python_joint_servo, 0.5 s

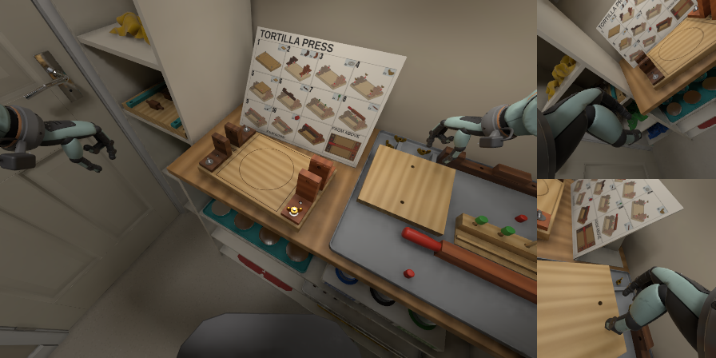R joints 56 95 -52 102 104 -53 27, 522 -405 125, -1 1 -100, 97 23 -1, 31, tips 13 6 105, 13 62 106, 5 37 62. L joints 76 111 -68 128 106 -51 34, 431 336 178, 0 0 -100, -93 36 0, 12, tips 12 -22 104, 13 -57 106, 6 -36 62. Torso joints 231. Base. Camera 146 1 497, 61 1 -80, 1 -100 0
right.servo_j([0.973, 1.655, -0.910, 1.784, 1.809, -0.924, 0.468])
right.gripper.move(0.031)
right.move_thumb(0.013, 0.006, 0.105)
right.move_index(0.013, 0.062, 0.106)
right.move_middle(0.005, 0.037, 0.062)
left.servo_j([1.325, 1.938, -1.190, 2.231, 1.847, -0.888, 0.591])
left.gripper.move(0.012)
left.move_thumb(0.012, -0.022, 0.104)
left.move_index(0.013, -0.057, 0.106)
left.move_middle(0.006, -0.036, 0.062)
torso.move(0.231)
base.move(0.000, 0.000, 0.000)

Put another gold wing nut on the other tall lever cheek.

right.servo_j([1.036, 1.322, -0.918, 1.203, 1.812, -0.964, 0.227])
right.gripper.move(0.016)
right.move_thumb(0.013, 0.018, 0.104)
right.move_index(0.013, 0.052, 0.104)
right.move_middle(0.005, 0.037, 0.061)
left.servo_j([1.325, 1.939, -1.190, 2.231, 1.848, -0.887, 0.590])
left.move_thumb(0.012, -0.021, 0.104)
left.move_index(0.013, -0.058, 0.106)
left.move_middle(0.006, -0.037, 0.062)
